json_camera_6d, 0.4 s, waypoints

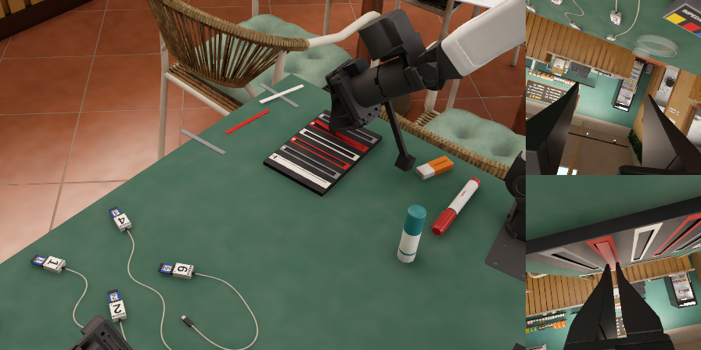R 126 -83 1066, -62 16 77, -62 50 -60, 7. L -180 224 593, -65 -12 75, -63 63 -45, 75. Camera 701, 0 -72 -69
{"right": {"position": [0.126, -0.083, 1.066], "rotation": [0.487, 0.848, 0.208, -0.619, 0.504, -0.603], "gripper": 0.007}, "left": {"position": [-0.180, 0.224, 0.593], "rotation": [0.414, 0.770, 0.485, -0.634, 0.626, -0.454], "gripper": 0.075}}

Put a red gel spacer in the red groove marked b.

{"right": {"position": [0.128, -0.080, 1.066], "rotation": [0.492, 0.841, 0.224, -0.620, 0.519, -0.588], "gripper": 0.006}, "left": {"position": [-0.180, 0.223, 0.593], "rotation": [0.414, 0.771, 0.485, -0.634, 0.626, -0.454], "gripper": 0.075}}
